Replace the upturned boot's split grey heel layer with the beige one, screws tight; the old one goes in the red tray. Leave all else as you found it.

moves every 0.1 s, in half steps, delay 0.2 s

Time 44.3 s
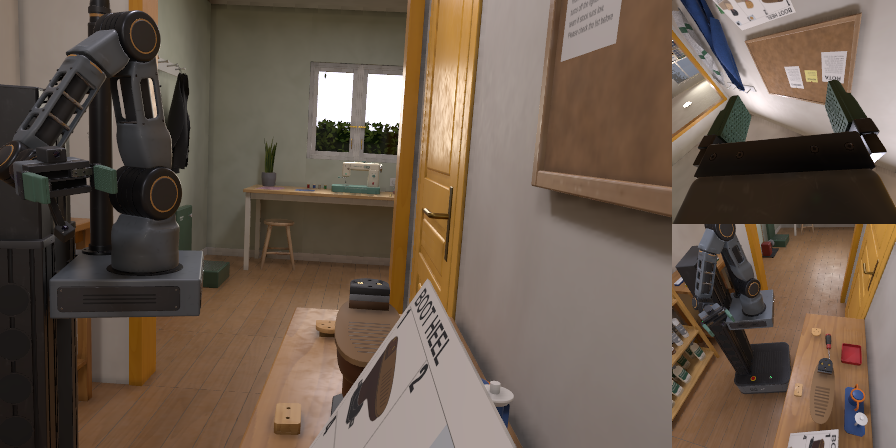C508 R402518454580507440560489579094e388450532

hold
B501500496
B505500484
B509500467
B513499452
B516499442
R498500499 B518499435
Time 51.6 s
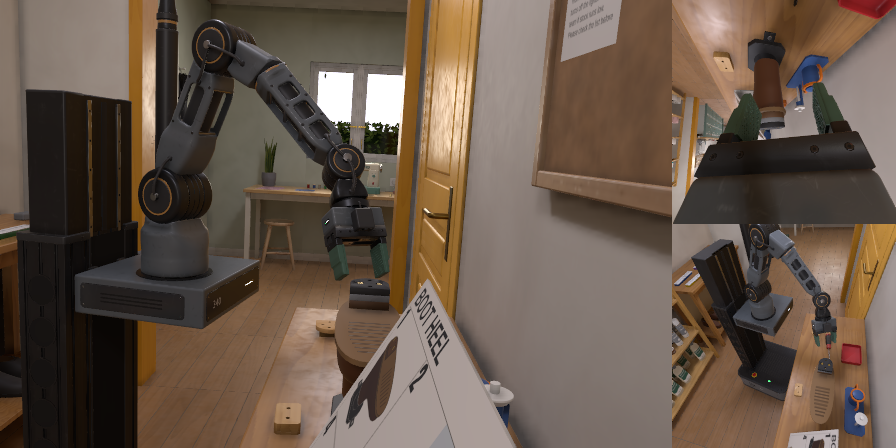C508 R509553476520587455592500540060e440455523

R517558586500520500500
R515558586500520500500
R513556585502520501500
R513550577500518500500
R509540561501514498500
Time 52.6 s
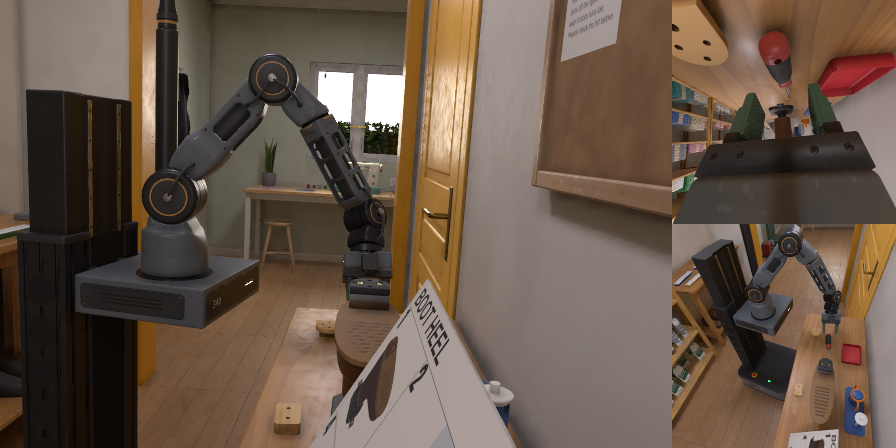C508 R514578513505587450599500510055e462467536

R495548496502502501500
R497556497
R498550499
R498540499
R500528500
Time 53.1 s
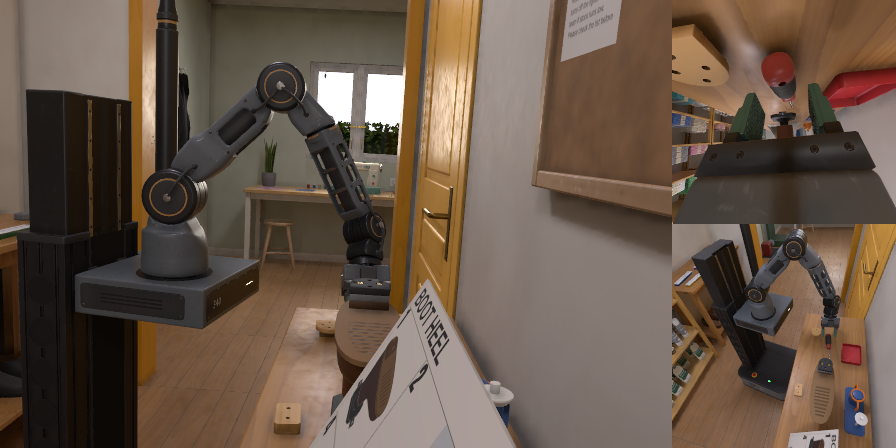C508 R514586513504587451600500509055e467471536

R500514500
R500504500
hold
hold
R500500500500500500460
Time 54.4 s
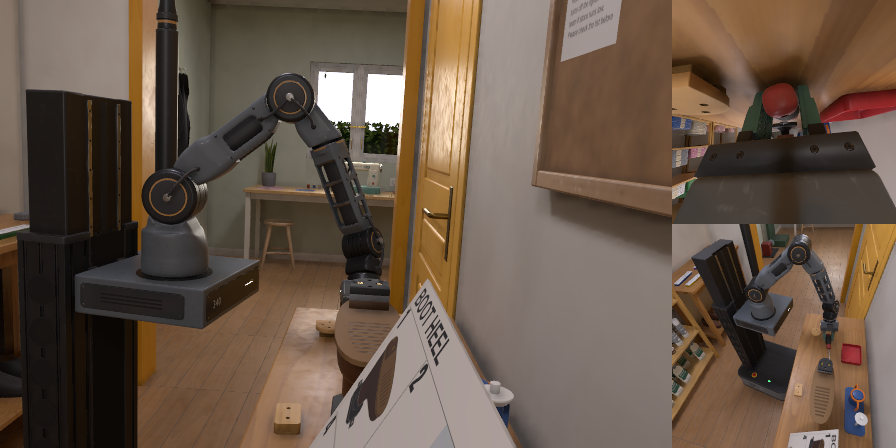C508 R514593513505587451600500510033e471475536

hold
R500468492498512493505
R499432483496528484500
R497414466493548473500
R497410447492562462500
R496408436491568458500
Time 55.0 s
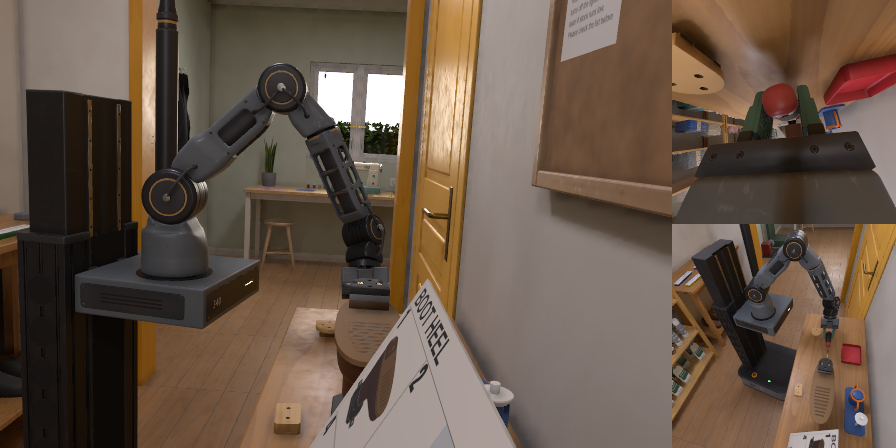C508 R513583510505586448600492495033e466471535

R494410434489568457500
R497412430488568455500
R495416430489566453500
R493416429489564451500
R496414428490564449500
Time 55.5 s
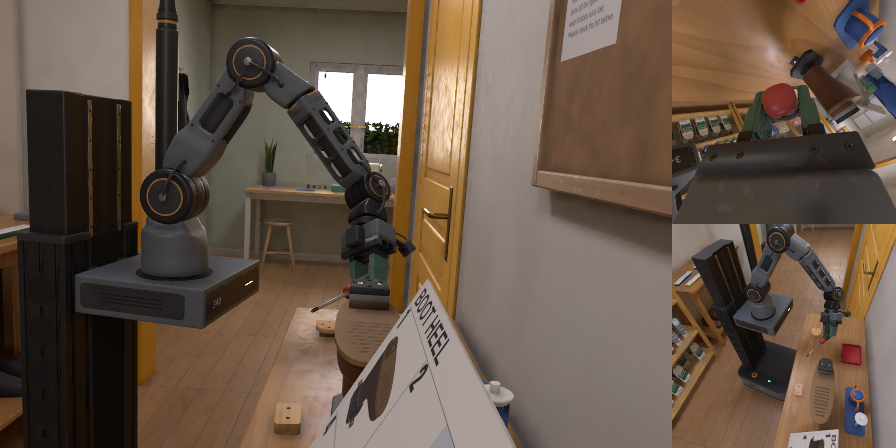C508 R513559492503579439564452440033e452461530

R496416428488562449500
R496416428488560449500
R495416430488558447500
R493416429487558444500
R494416427487558444500
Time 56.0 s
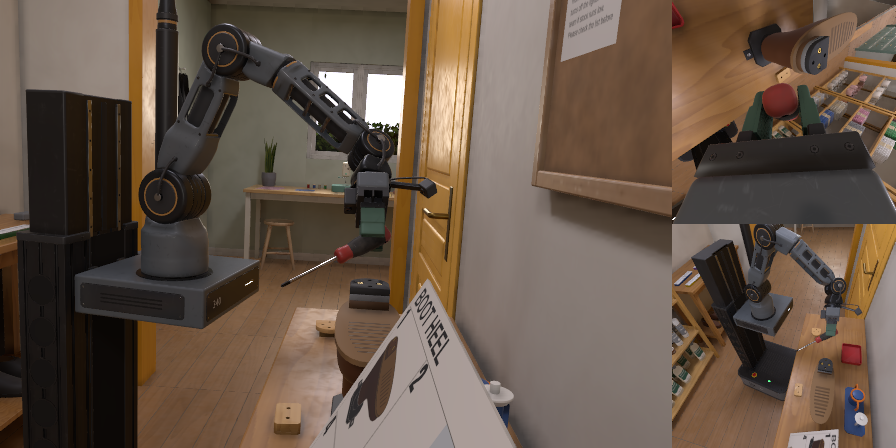C508 R511535472501572431491431428033e442456527

R494420427487556444500
R495420426486554442500
R496420422484552439500
R494426419485552437500
R495440417487550438500
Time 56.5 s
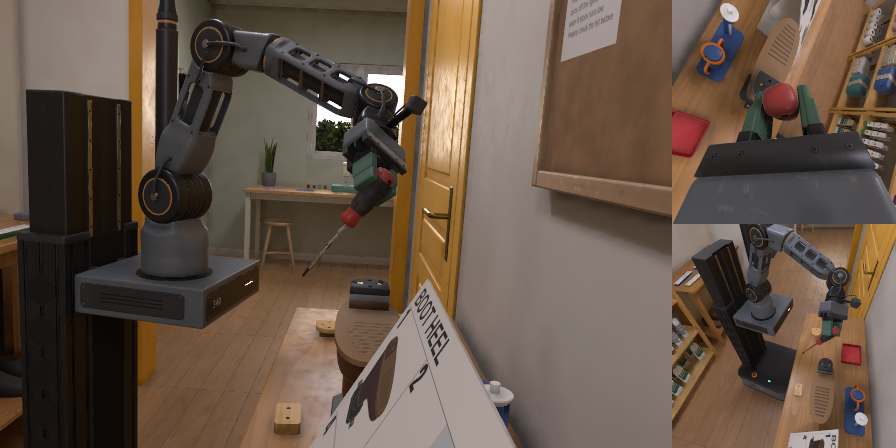C508 R510512451499563423423450460033e438454524

R494480427486544442500
R496522443486538448500
R499542468492522469500
R500544492501506490500
R501528504515500498500
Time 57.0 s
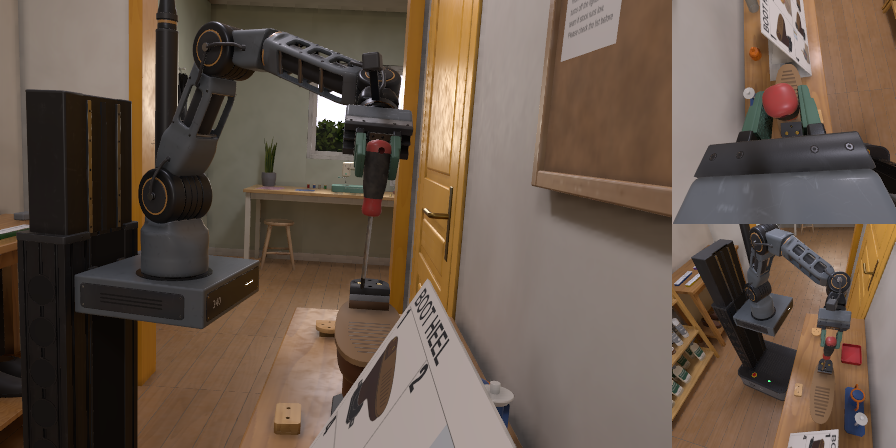C508 R509506432497555416400498502033e441457517

R502512509530500498500
R500502508536500498500
R500502508538498499500
R500502508538498499500
R500502506538500499500
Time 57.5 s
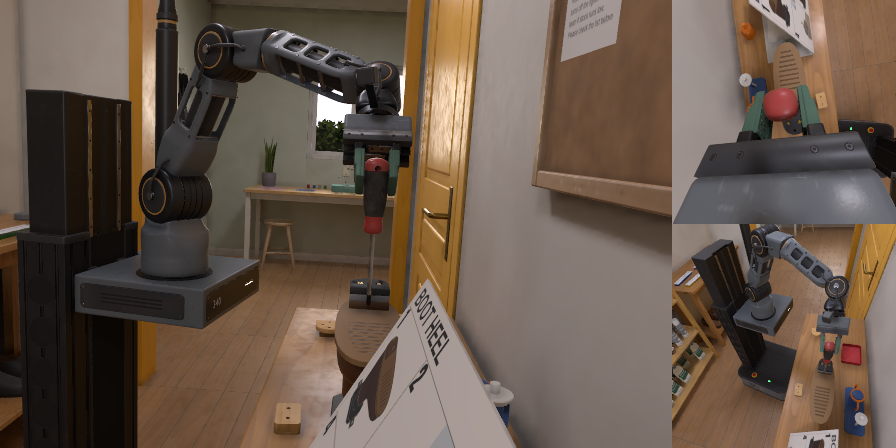C508 R509511433498572430400500504032e442458515

R502500509538500499505
R502502509538500499500
R499500510538500499500
R500502508538500499500
R500502508538500499500
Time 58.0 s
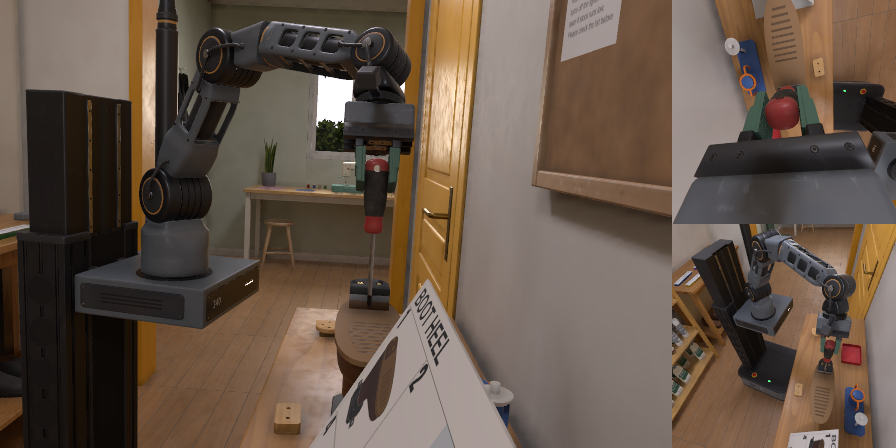C508 R509512435499592460400500503032e444461509

R500502508538500499500
R499502510538500499500
R498500506536500498500
R499500481523500498500
R498502458
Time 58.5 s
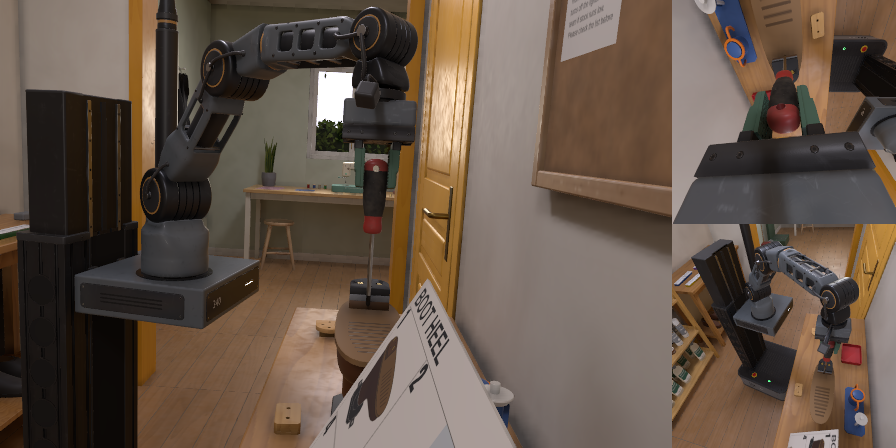C508 R509512437500600494400500503032e448468500

R497506460
R498508472
R500510487
R499512496
R500510500
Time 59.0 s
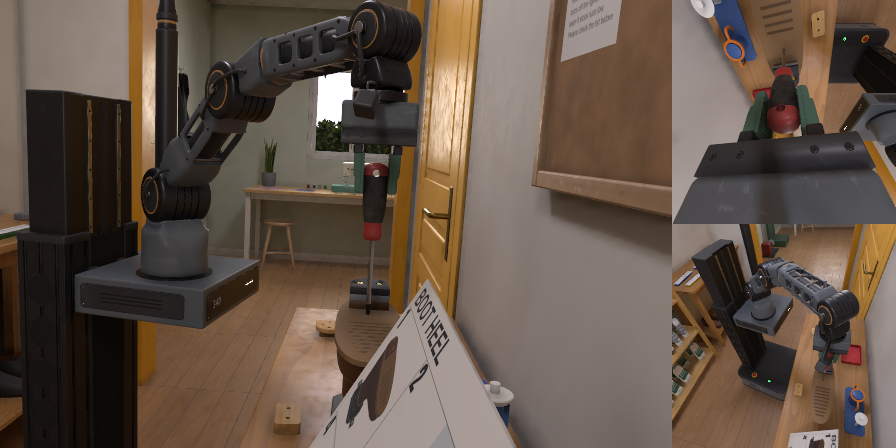C508 R509513429500600501400500503031e452477490

hold
hold
R501490498500500500490
R501470498500506500500
R500456500500530500500
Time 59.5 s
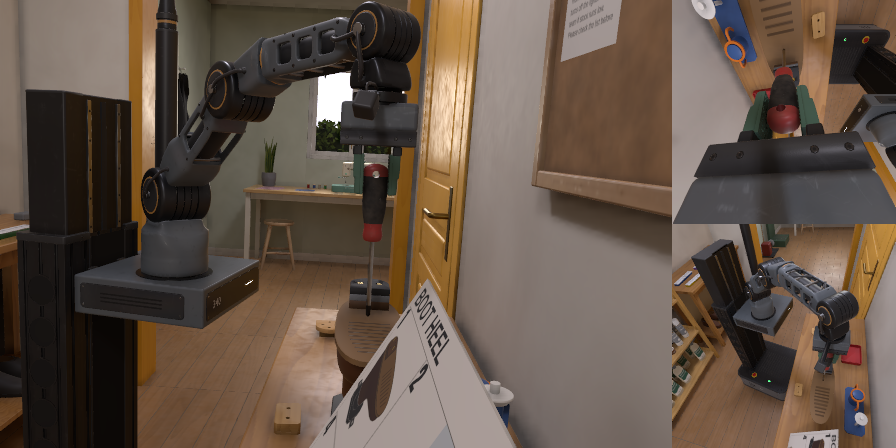C508 R509513429500600500400500503031e452477490

R500456506500556500500
R506474521500568500500
R510492536502570501500
R512498545500570500500
R514498546500570500500
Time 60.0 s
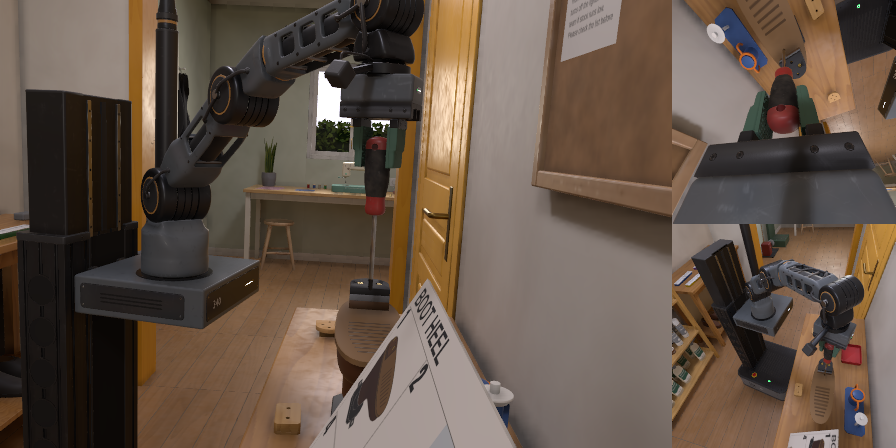C508 R510504432500600500411500545031e454479490

R512498545500572500500
R511498541500564500500
R507498525500540500500
hold
R500500500
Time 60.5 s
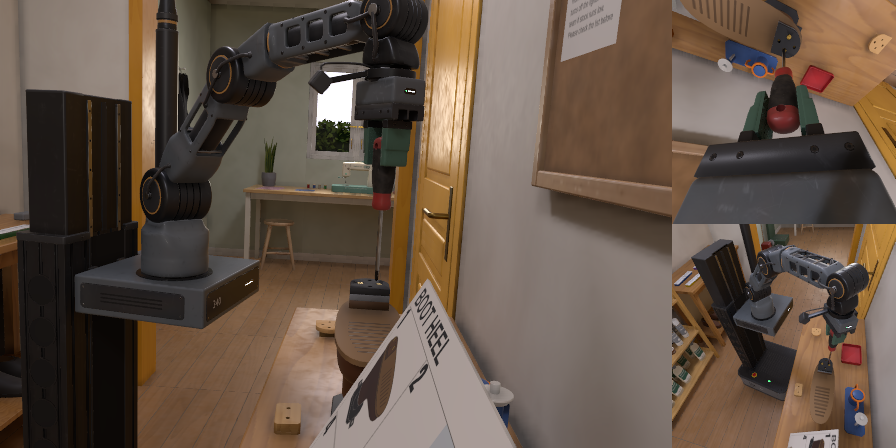C508 R513504444500600500454500589031e451470499

hold
R500500500
R502504499
R505506497
R504510499
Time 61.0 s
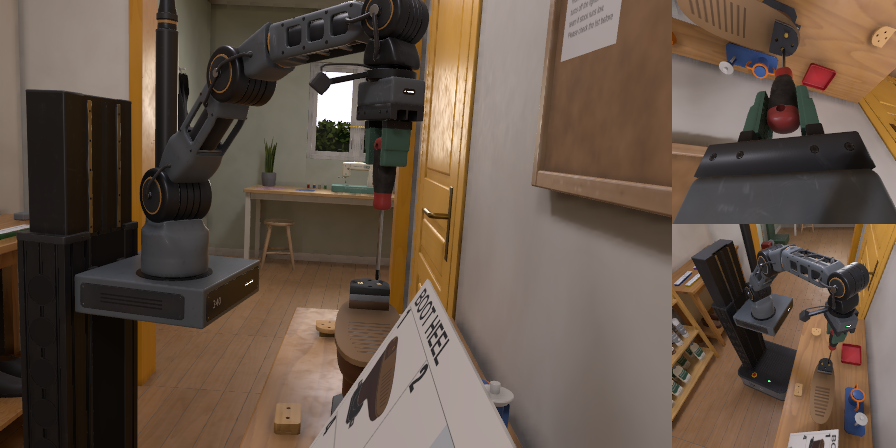C508 R513504444500600500456500590031e451470499

R500512500500494500500
R498508499500456500500
R498506499500416500500
R498506499499400502500
R498506499499396502500
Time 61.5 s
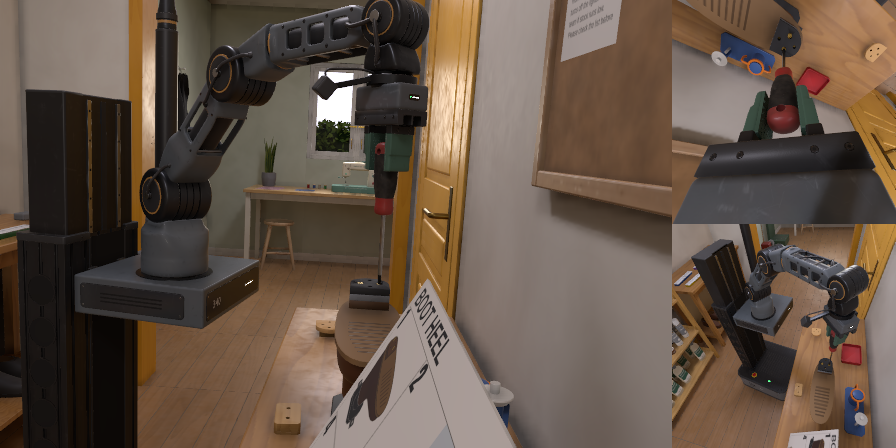C508 R513506444500600500436500577031e451470499

R499506498499396502500
R499506496499394502500
R501506496499394502500
R501504498499396502500
R501504498498398501500
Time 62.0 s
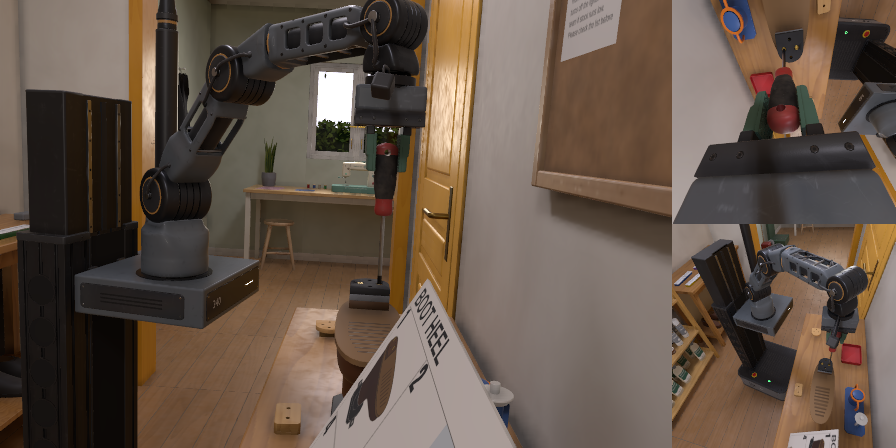C508 R513506444500600500401500488031e451470499

R499504496498396499500
R501504496498396499500
R503504497498396501500
R503504497498396501500
R503504497498394499500
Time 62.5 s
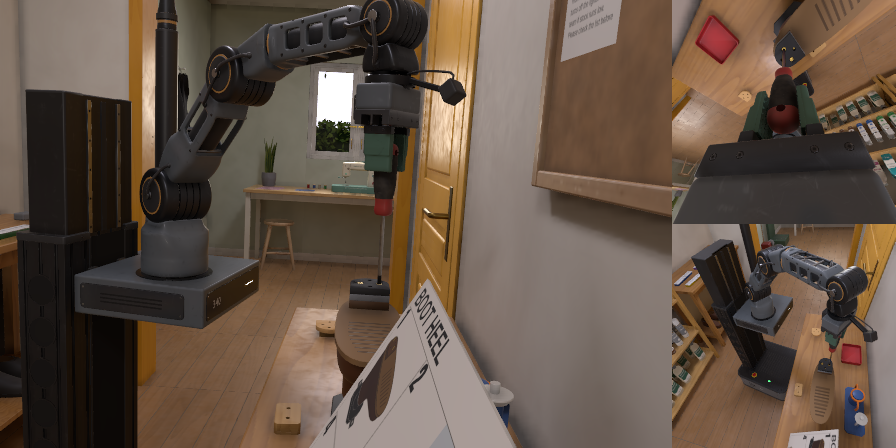C508 R513506444500600501456501410031e451470499

R503504497498396499500
R503504497498396499500
R505504497498396499500
R505504497498396499500
R504504499498394499500
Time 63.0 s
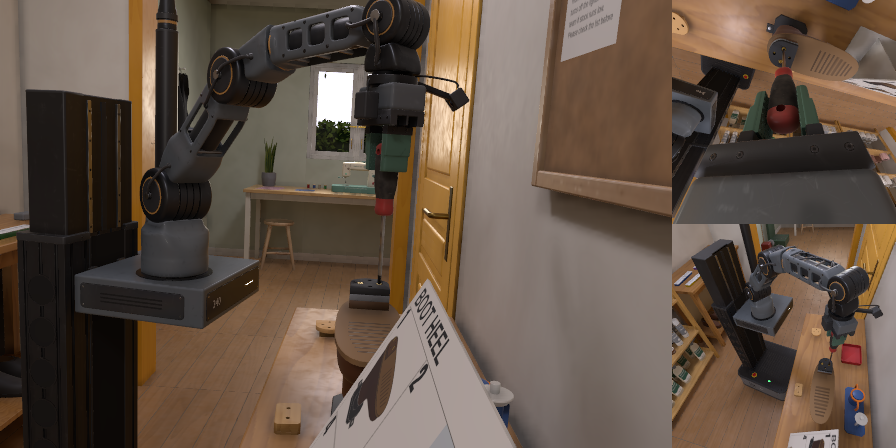C508 R513506443499600500552501414031e452471499

R504504499501396498500
R504504499501396498500
R504504499501396498500
R504504501501396498500
R504504501501402498500
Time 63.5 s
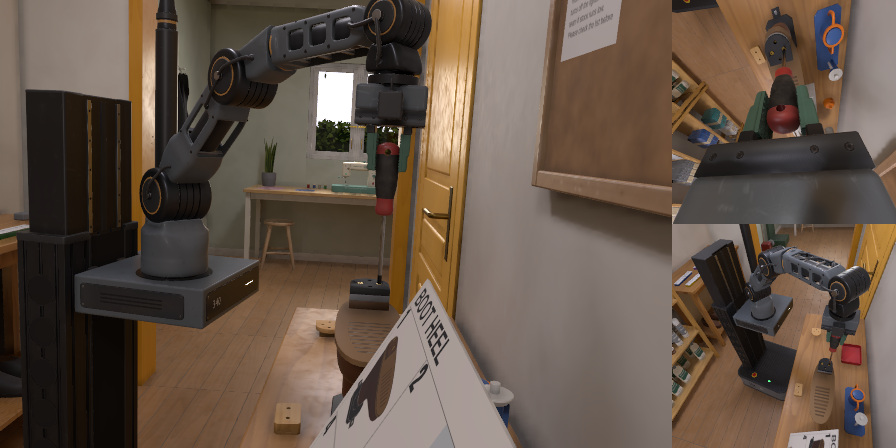C508 R514506443499600500600501497031e452471499

R502504501501440498500
R502504501501480498500
hold
hold
R502498501
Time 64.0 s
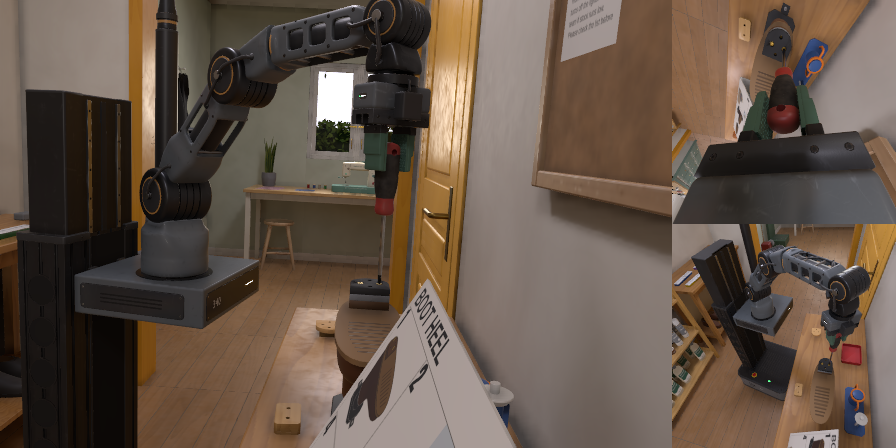C508 R514506443499600500586501552031e452471499

R501492498501508498500
R501490498501544498500
R499496498501584498500
R498500499501602498500
R498498499500602500500
R498498499500604500500
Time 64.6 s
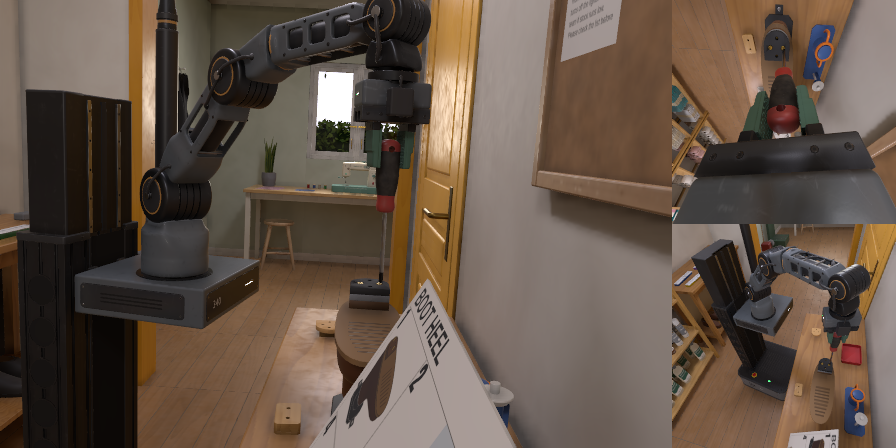C508 R514505443500600500599500511031e452471498

R498500499500602500500
R498500499500604500500
R498500501501602498500
R499500502501602498500
R498498501502602501500
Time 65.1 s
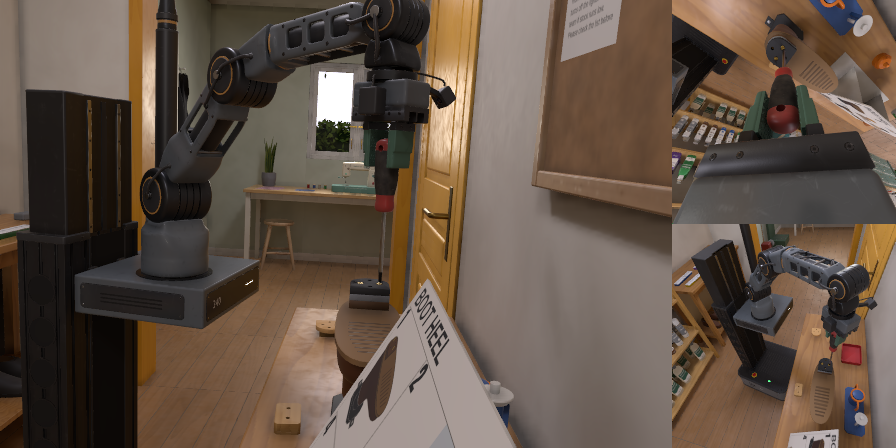C508 R513505443500600500563500422031e452471499

R499498502502604501500
R499500502501604498500
R499500502501604498500
R499500502500604500500
R500500500500604500500
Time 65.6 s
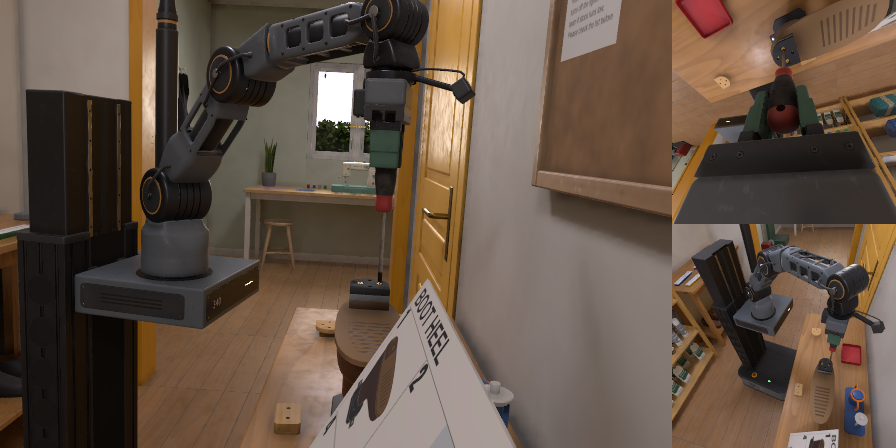C508 R513505443500600500469500405031e451470499

R499498502501604498500
R499498502501604498500
R501500502500604500500
R502500501500604500500
R502498501501602498500
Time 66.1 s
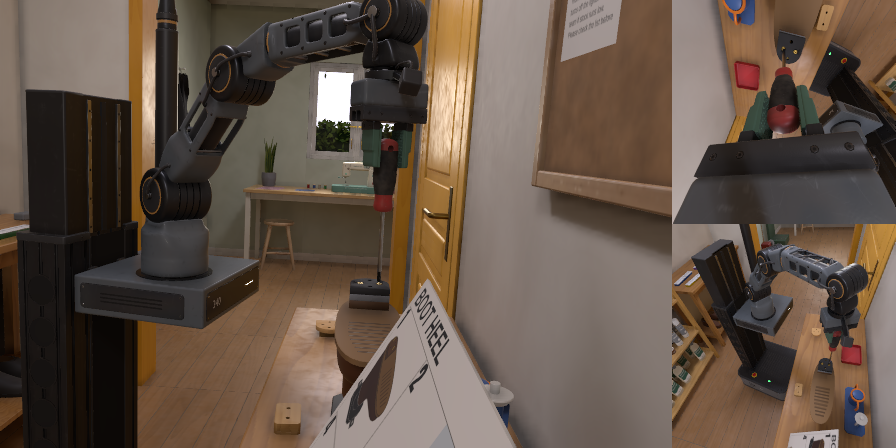C508 R513505444500600500403500475031e451470499

R502498501501606498500
R502500501500604500500
R502500501500604500500
R502500501501596498500
R500506500501558498500
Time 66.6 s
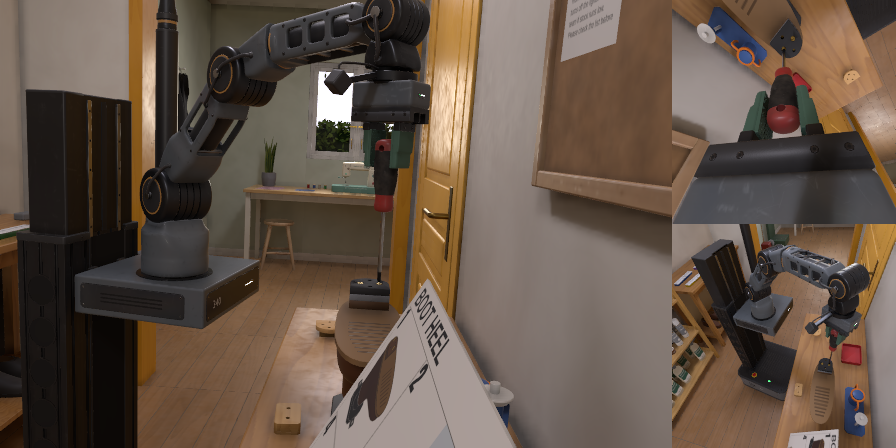C508 R513505444500600500427500568031e451470499

R500512500500514500500
R500508500500460500500
R500504500499416502500
R498504499499398502500
R498504499499396502500
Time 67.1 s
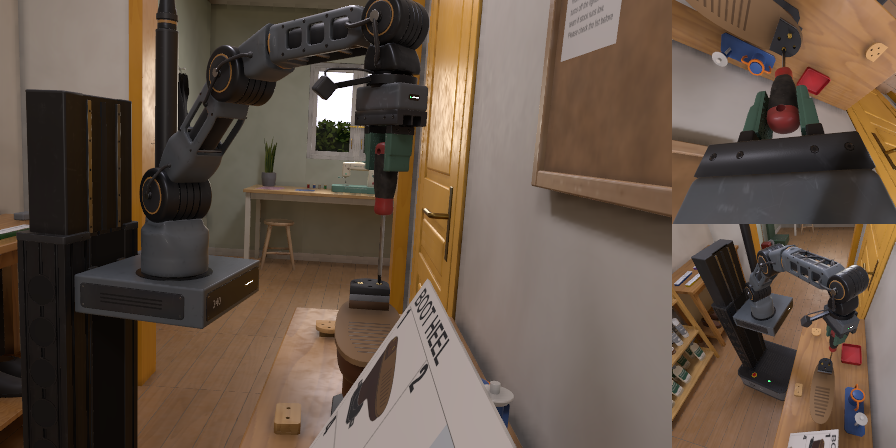C508 R513506444500600500436500577031e451470500

R498504499499394502500
R499504498499394502500
R499504498499394502500
R499504498499394502500
R499504498499394502500
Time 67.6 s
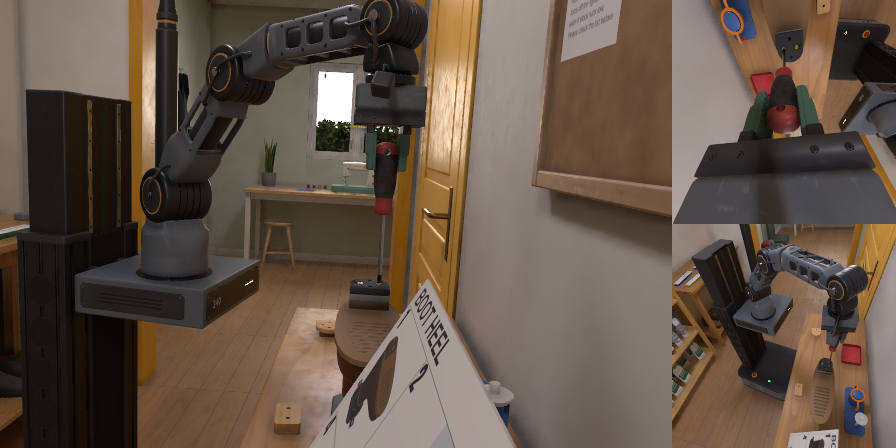C508 R513506444500600500401500489031e451469500

R499504496499394502500
R499504496499394502500
R501504496498394501500
R501504496498396501500
R501504496498394501500
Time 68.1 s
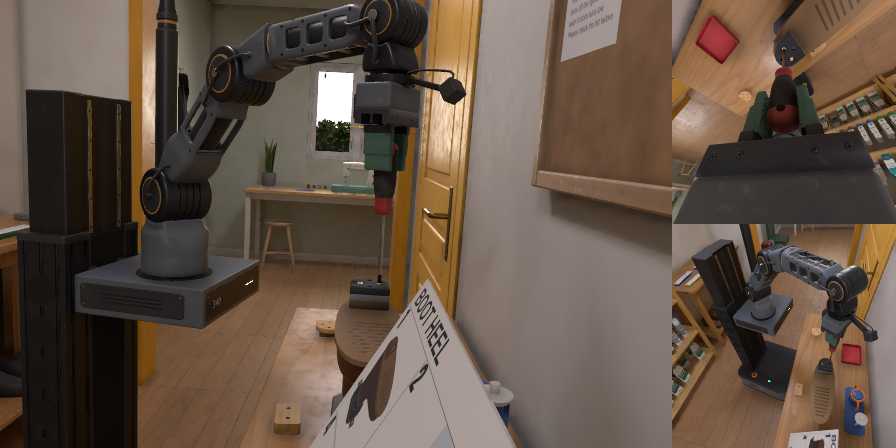C508 R513506444500600501456501410031e451470499

R501504496498392499500
R501504496498396499500
R503504497498396501500
R505504497498394501500
R502504499498394499500
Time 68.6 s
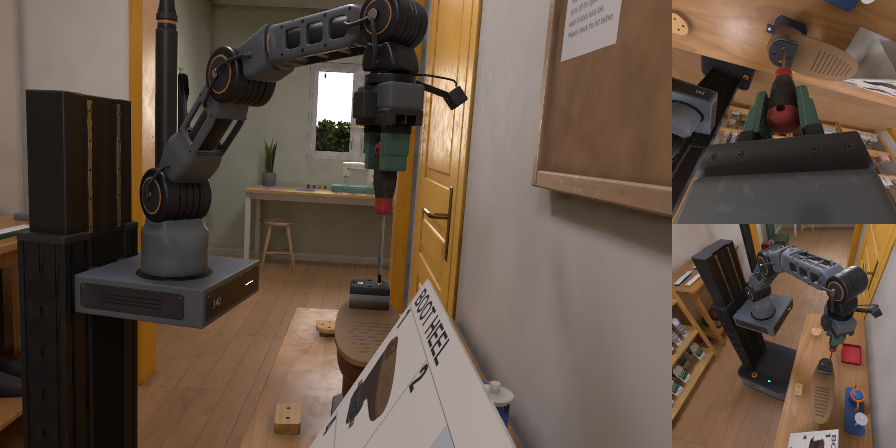C508 R513506443500600501551500414031e451470499

R502504499498394499500
R504504499500394500500
R504504499500394500500
R502504501500392500500
R502504501500402500500
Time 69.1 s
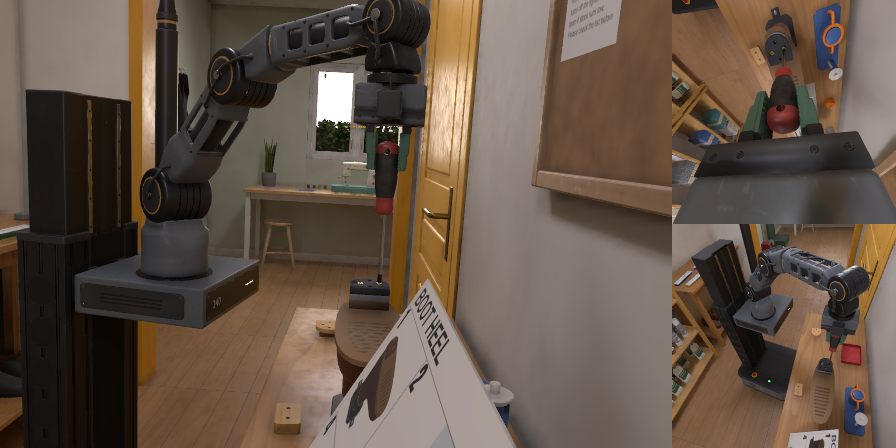C508 R513506443499600500600501497031e452471499

R502504501500438500500
hold
hold
R502504499500498500500
hold
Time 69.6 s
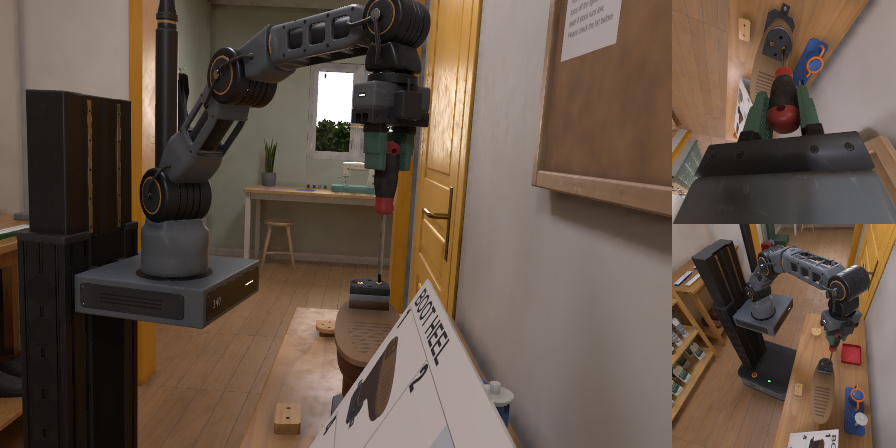C508 R514506443500600500586500551031e452471499

hold
R500498500
R500492500501506498500
R500492500501544498500
R501496498501584498500
R499498498500600500500
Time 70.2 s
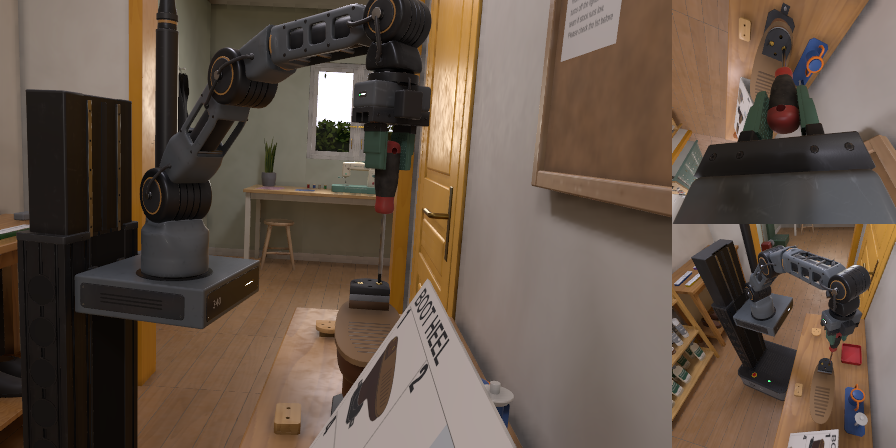C508 R514505443500600500587500550031e452471499

R498500499500604500500
R498500499500604500500
R498498499500602500500
R498500499501604498500
R498500501501602498500
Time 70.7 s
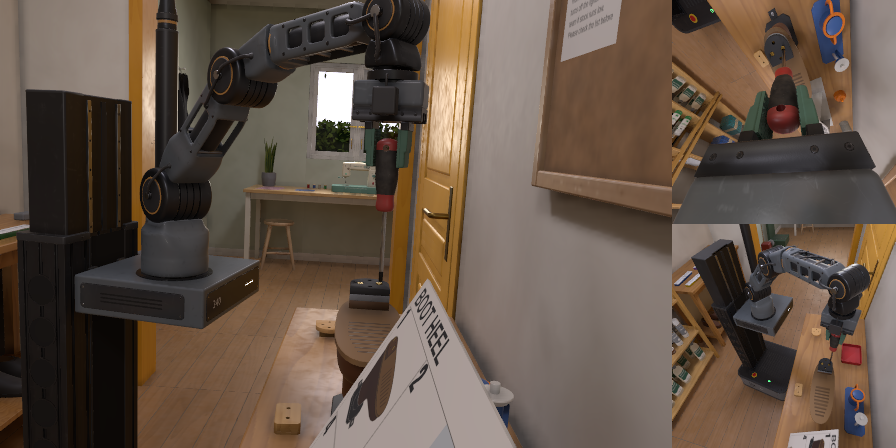C508 R513505443500600500593500462031e452471499

R498498501502604499500
R499500502502604501500
R499500502500602500500
R499500502500602500500
R498498501501604498500
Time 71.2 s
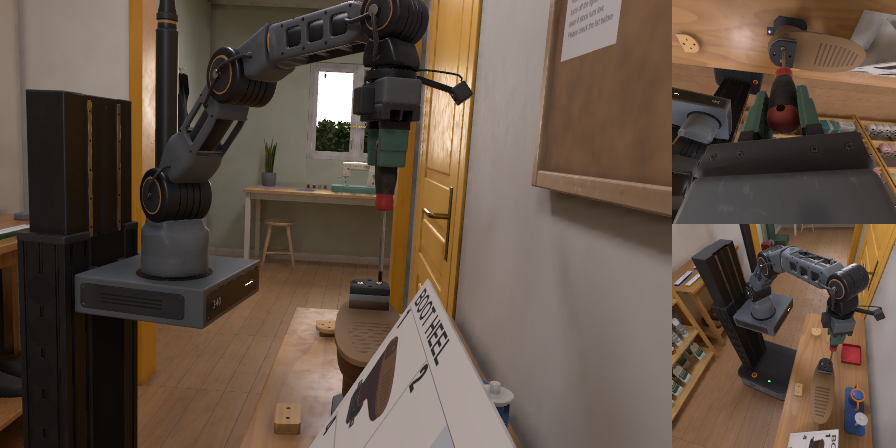C508 R513505443500600500518500402031e451470499

R500500500501604498500
R499500502500604500500
R501498502500604500500
R501498502501602498500
R501500502501604498500
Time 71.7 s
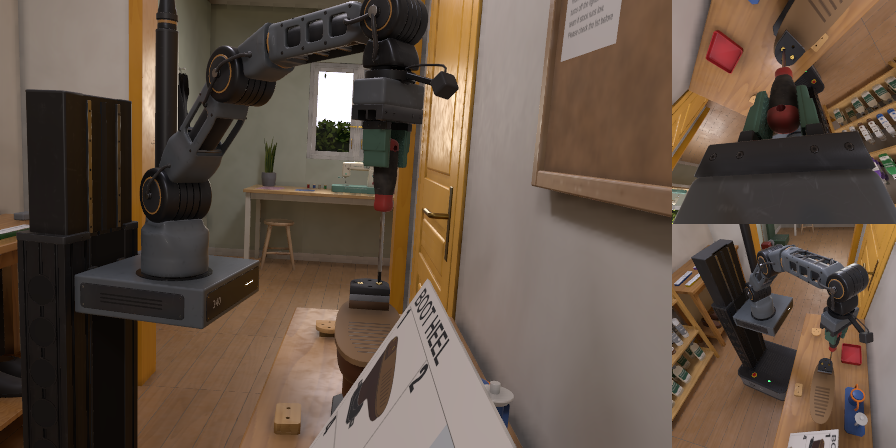C508 R513505443500600500427500432031e451470499

R500500500501602498500
R502498501500602500500
R502498501500604500500
R502500501501604498500
R502500501501604498500
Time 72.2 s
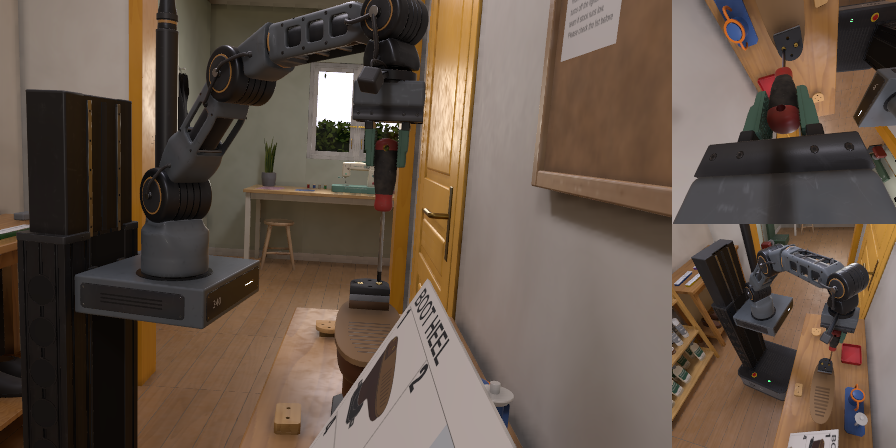C508 R513504444500600500403500524031e451470499

R500500500501598498500
R502506501500558500500
R500510500500512500500
R500508500500458500500
R498504499500416500500
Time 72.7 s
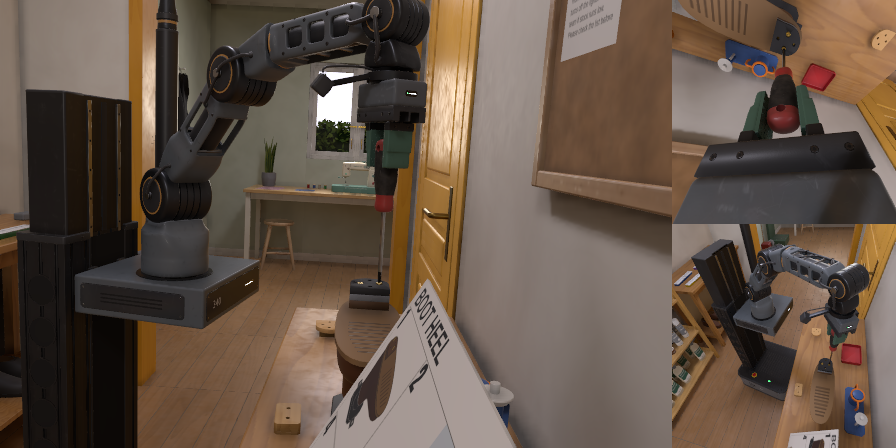C508 R514505444500600500455500589031e451470499

R498504499499398502500
R498504499499396502500
R498504499499396502500
R499504498499396502500
R499504498499396502500
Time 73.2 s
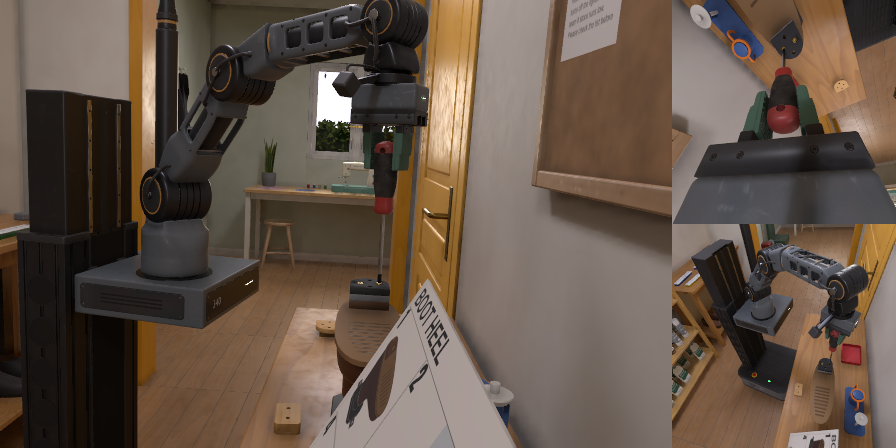C508 R513506444501600500407501537031e451469500

R499504498499396502500
R499504498499394502500
R499504496499394502500
R499504496498396501500
R501504496498396501500
